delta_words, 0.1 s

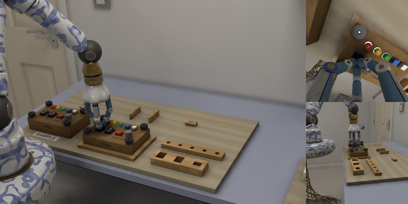R -224 675 1247, 0 100 0, 88 0 -48, 3, tips 0 -10 146, 8 5 146, -8 4 146. Base. Camera 766, -3 44 90, 100 7 0

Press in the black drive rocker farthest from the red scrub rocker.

R left 1 down 12 tipaway 0 open 1t500500500i500500500m500500500 B500500500
